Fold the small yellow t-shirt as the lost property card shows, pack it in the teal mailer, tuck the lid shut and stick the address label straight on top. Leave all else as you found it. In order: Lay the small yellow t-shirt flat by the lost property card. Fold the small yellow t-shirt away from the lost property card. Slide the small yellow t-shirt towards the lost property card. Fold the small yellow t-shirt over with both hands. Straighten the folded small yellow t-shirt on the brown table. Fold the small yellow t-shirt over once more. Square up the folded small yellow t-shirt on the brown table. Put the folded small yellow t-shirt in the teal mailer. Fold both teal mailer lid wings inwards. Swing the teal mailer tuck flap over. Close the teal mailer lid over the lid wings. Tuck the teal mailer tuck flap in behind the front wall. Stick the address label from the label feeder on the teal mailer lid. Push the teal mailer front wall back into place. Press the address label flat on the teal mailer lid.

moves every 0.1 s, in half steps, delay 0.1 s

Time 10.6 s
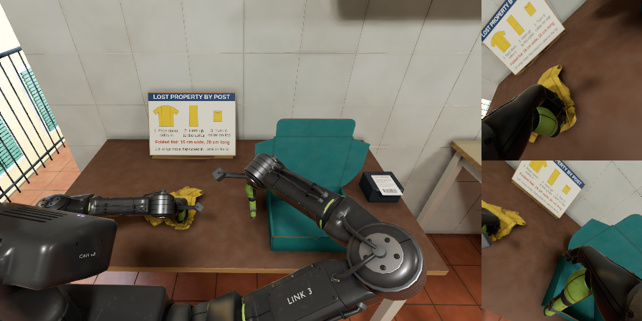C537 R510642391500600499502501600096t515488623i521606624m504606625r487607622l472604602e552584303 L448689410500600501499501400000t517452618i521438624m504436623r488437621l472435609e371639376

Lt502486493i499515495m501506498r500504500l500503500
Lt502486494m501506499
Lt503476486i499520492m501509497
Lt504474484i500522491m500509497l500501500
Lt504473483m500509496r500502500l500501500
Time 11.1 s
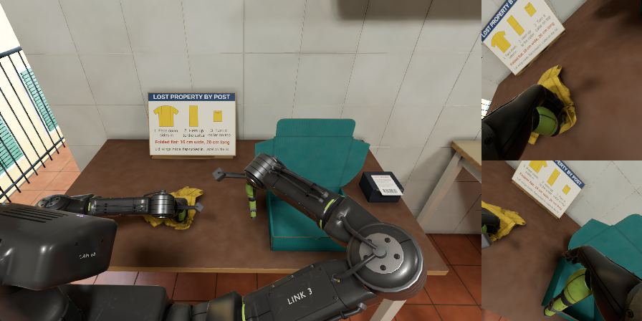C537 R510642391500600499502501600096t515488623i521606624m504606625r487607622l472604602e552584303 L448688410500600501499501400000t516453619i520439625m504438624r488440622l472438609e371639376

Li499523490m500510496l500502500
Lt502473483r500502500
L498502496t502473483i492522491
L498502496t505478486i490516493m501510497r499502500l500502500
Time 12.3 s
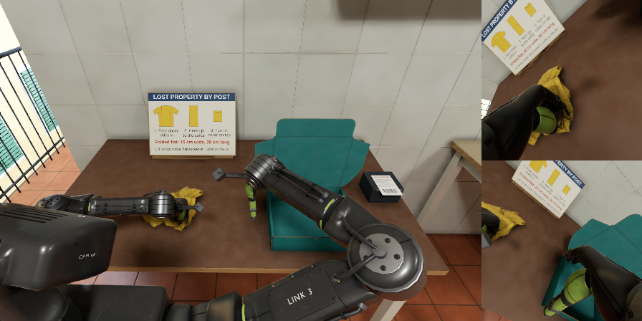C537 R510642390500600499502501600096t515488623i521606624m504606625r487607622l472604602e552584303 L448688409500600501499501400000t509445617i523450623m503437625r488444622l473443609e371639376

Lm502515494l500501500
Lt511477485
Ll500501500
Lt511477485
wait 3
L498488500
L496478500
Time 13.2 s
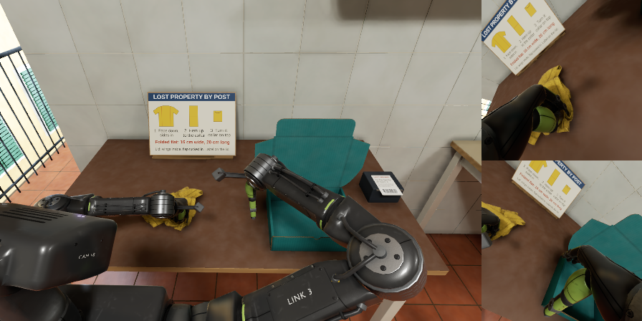C537 R510642390500600499502501600096t515488623i521606624m504606625r487607622l472604602e552585303 L448688409500600501499501400000t509444617i523450623m504437626r487446622l473445609e371639376

L496462500
L494450501500502498500
L494440501
L492440501
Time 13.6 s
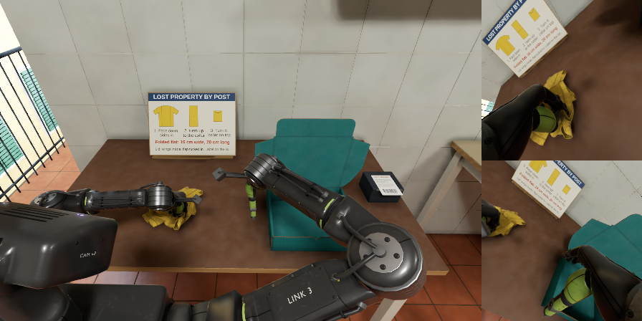C537 R510642391500600499502501600096t515488623i521606624m504606625r487607622l472604602e552585303 L447680410500600500498500400000t509444617i523450623m504436626r487447622l473445609e370636376

L490438503504500500500
L487440506506500499500e492464499
L483440506508500499500e486460498
L481442506508500499500e488468497
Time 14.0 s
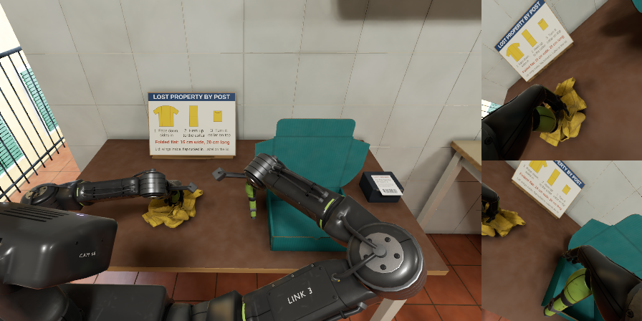C537 R510642391500600499502501600096t515488623i521606624m504606625r487607622l472604602e552584303 L445667411501600503498503400000t509444617i523450623m504436626r487447622l473445609e368629376

L476444505508500501500e483472496
L475442507508500501500
L469444510506500499500
L467444510506500499500
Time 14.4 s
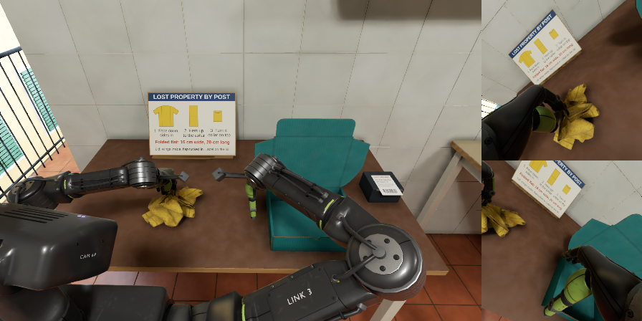C537 R510642391500600499502501600096t515488623i521606624m504606625r487607622l472604602e552585303 L440655413500600509498509400000t509444617i523450623m504436626r487447622l473445609e364622375

L463446510508500499500
L463448510508500499500
L459448513508500499500
L457450513508500501500
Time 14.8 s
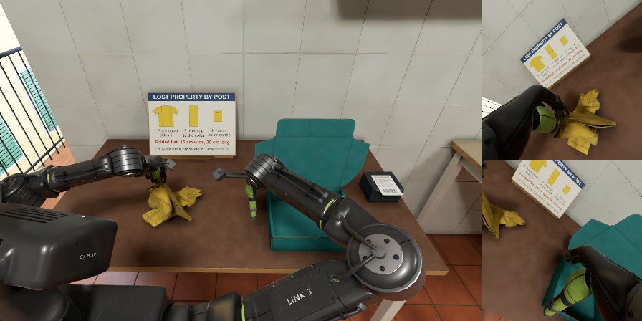C537 R510642391500600499502501600096t515488623i521606624m504606625r487607622l472604602e552585303 L433644416501599514498514401000t509444617i523450623m504436626r487447622l473445609e358618373

L457454513508500501500
L461462512506500499500
L469468510504500500500
L477476507504500500500m500517493
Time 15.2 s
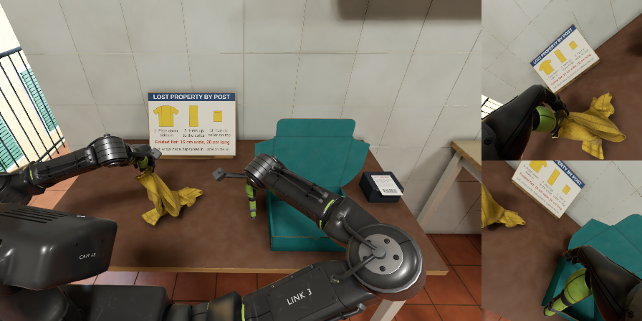C537 R510642391500600499502501600096t515488623i521606624m504606625r487607622l472604602e552585303 L425636419501598519498519402000t509444617i523450623m504436626r487447622l473445609e352615370

L486488502
hold
hold
hold
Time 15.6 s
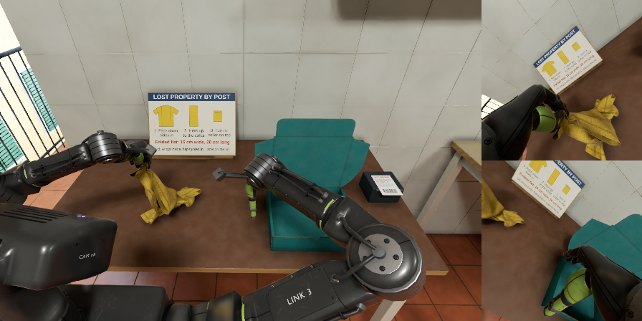C537 R510642391500600499502501600096t515488623i521606624m504606625r487607622l472604602e552585303 L422633420501598520498520402000t509444617i523450623m503436626r487447622l473445609e350614370

hold
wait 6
L496484500502496500500e502484498
L494470503506494501500
L494456505510492503500
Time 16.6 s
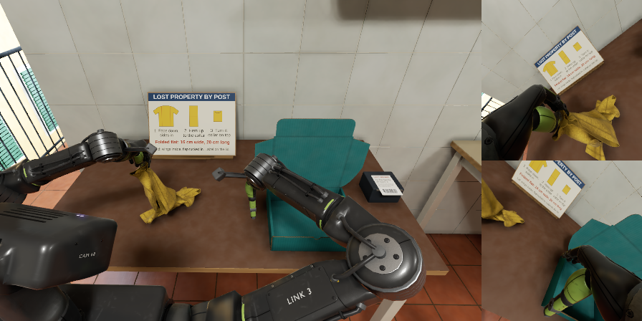C537 R510642391500600499502501600096t515488623i521606624m504606625r487607622l472604602e552585303 L422631421500598521500521402000t509444617i523450623m503436626r487447622l473445609e350613369

L495448507512490503500
L493438507514490502500
L491436509516490502500
L491434509516488502500
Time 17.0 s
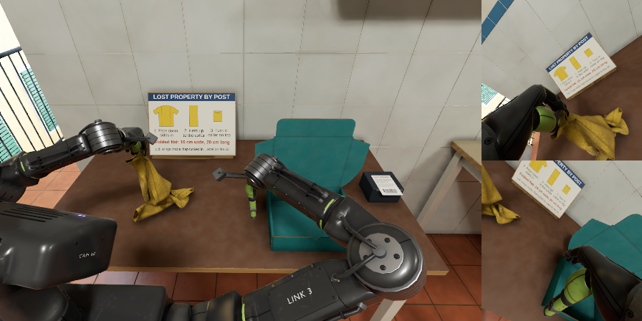C537 R510642391500600499502501600096t515488623i521606624m504606625r487607622l472604602e552585303 L421620423497595530506531405000t509443617i523451622m503436627r487447622l473445609e352607369

L491434509516488502500
L491436509516488502500
L491436507517488504500e519462490
L491434509517488504500e519460488
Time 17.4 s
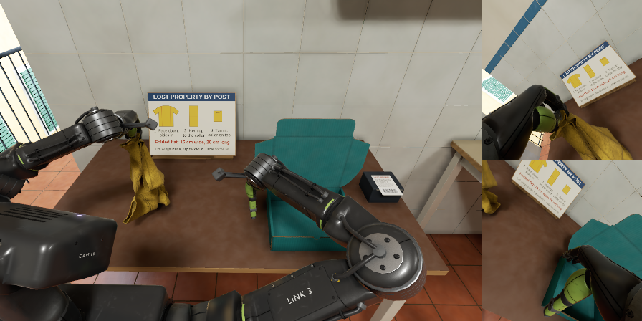C537 R510642391500600499502501600096t515488623i521606624m504606625r487607622l472604602e552585303 L419606426492591541514542410000t509443617i523451622m503436627r487447622l473445609e356601368

L493434509516488502500
L493436509516488502500
L491436509516488502500
L491436509514488502500
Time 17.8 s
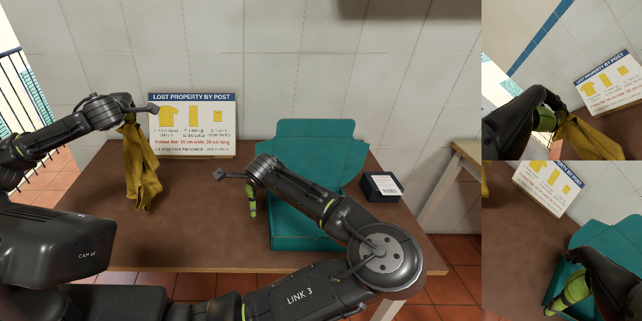C537 R510642391500600499502501600096t515488623i521606624m504606625r487607622l472604602e552585303 L418592429485585550520552417000t509443616i523451622m503436627r487447622l473445609e360593365

L491436507514488502500
L493442507514490502500
L493450507514490502500e519476488
L494462505510492503500e515480488
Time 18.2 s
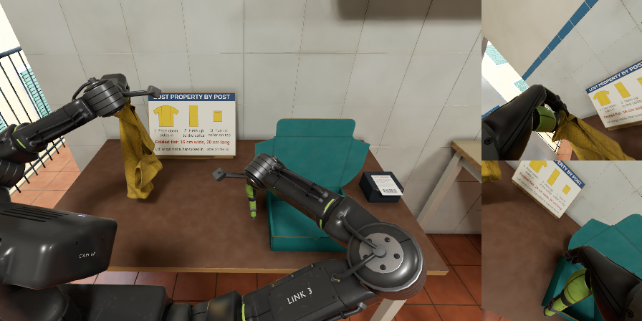C537 R510642391500600499502501600096t515488623i521606624m504606625r487607622l472604602e552584303 L416580431479580557526560425000t509443616i523451622m503436627r487447622l473445609e365588363

L494470503508494501500
L496482500
hold
hold
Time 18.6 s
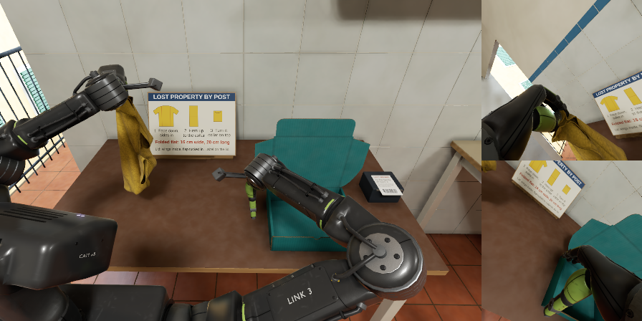C537 R510642391500600499502501600096t515488623i521606624m504606625r487607622l472604602e552585303 L415574432476577560528564428000t509443616i523451622m503436627r487447622l473445609e367585362

hold
hold
hold
hold
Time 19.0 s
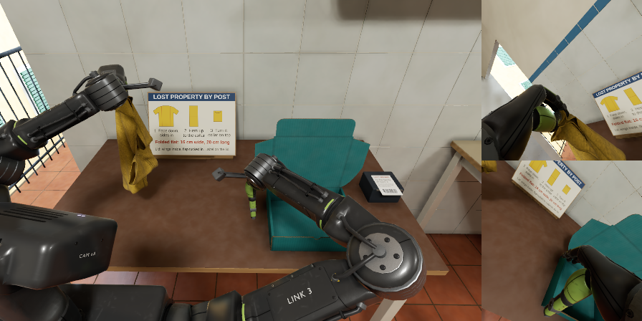C537 R510642391500600499502501600096t515488623i521606624m504606625r487607622l472604602e552585303 L415575432477577560528564429000t509443616i523451622m503436627r487447622l473445609e367585362

hold
hold
L496498496
hold
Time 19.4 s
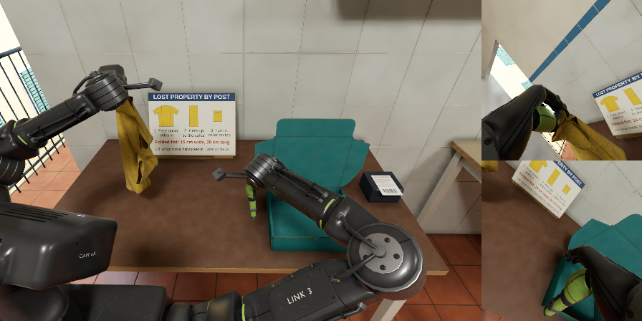C537 R510642391500600499502501600096t515488623i521606624m504606625r487607622l472604602e552585303 L415575432477577560528564429000t509443616i523451622m503436627r487447622l473445609e367585362

hold
hold
hold
hold
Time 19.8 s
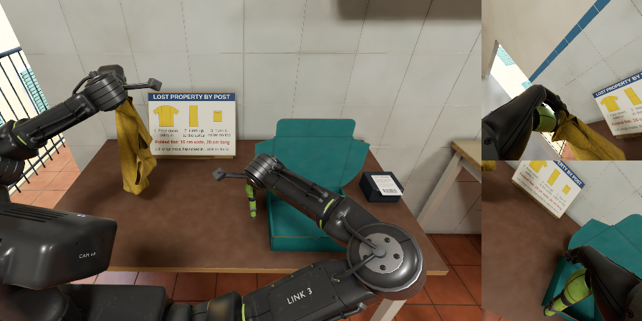C537 R510642391500600499502501600096t515488623i521606624m504606625r487607622l472604602e552585303 L415575432477577560528564429000t509443616i523451622m503436627r487447622l473445609e367585362

hold
hold
hold
hold
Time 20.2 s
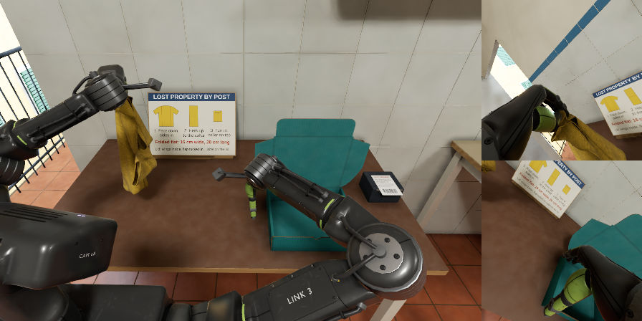C537 R510642391500600499502501600096t515488623i521606624m504606625r487607622l472604602e552585303 L415575432477577560528564429000t509443616i523451622m503436627r487447622l473445609e367585362

hold
hold
hold
hold
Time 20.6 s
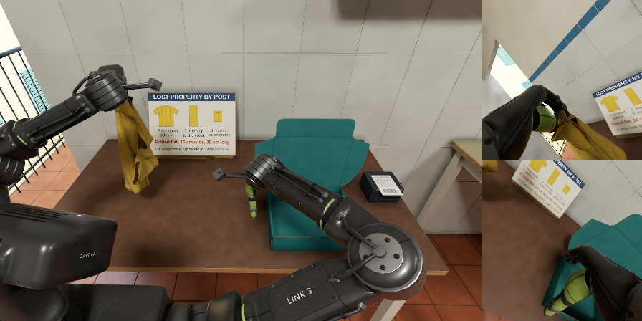C537 R510642391500600499502501600096t515488623i521606624m504606625r487607622l472604602e552585303 L415575432477577560528564429000t509443616i523451622m503436627r487447622l473445609e367585362

hold
hold
hold
hold
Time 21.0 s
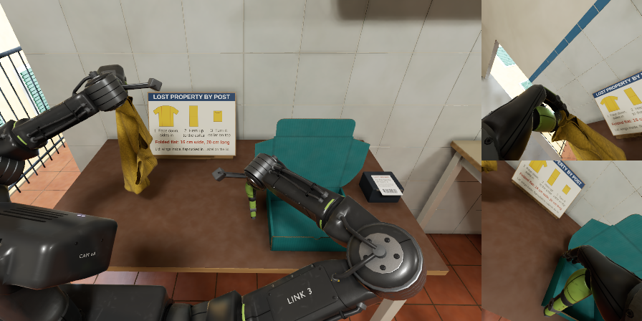C537 R510642391500600499502501600096t515488623i521606624m504606625r487607622l472604602e552585303 L415575432477577560528564429000t509443616i523451622m503436627r487447622l473445609e367585362

hold
hold
hold
hold
hold
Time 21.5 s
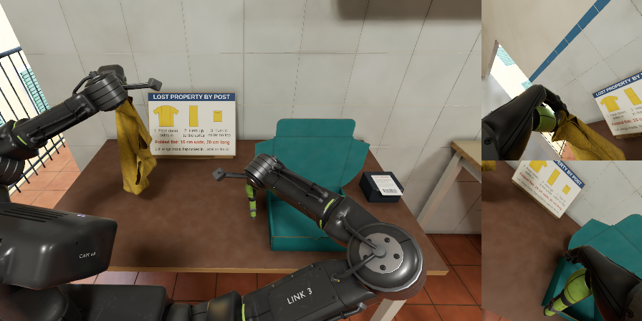C537 R510642391500600499502501600096t515488623i521606624m504606625r487607622l472604602e552585303 L415575432477577560528564429000t509443616i523451622m503436627r487447622l473445609e367585362

hold
hold
hold
hold
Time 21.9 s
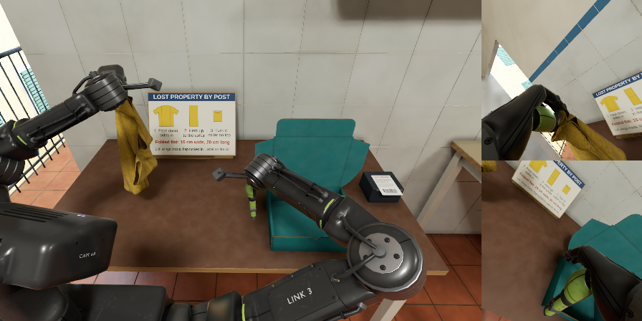C537 R510642391500600499502501600096t515488623i521606624m504606625r487607622l472604602e552585303 L415575432477577560528564429000t509443616i523451622m503436627r487447622l473445609e367585362

hold
hold
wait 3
R500494502504498500500
R505490506508498497500
